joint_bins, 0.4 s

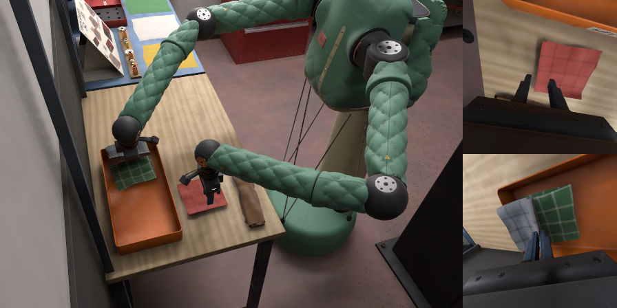R joints 92 -7 -114 47 -85 91 -128, 949 134 956, 0 -38 -93, -1 93 -38, 5. L joints 80 62 -92 108 82 -81 -132, 728 368 932, 0 -1 -100, 0 -100 1, 34. Torso joints 731. Base. Camera 966 1176 2011, -25 -65 -72, -95 31 5

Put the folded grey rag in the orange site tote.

122 116 124 111 126 132 124 0 128 128 128 128 128 128 128 79 128 128 128 128
